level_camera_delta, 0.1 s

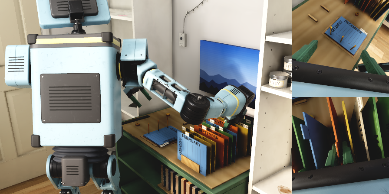R 363 685 1402, -24 91 34, 83 0 56, 12. L -34 640 1678, 63 70 -35, -48 -1 -88, 110. Base. Camera 817, -1 34 94, 100 4 0

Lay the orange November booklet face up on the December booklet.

R505501492500500500506 L500500500 B500500500
